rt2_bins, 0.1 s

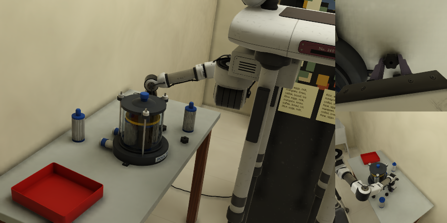R 654 -248 16, 1 -1 -100, 33 -95 1, 37. Base. Camera -6 1224 880, 32 -84 -43, -91 -40 9

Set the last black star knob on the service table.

0 128 128 128 128 128 128 126 128 128 128
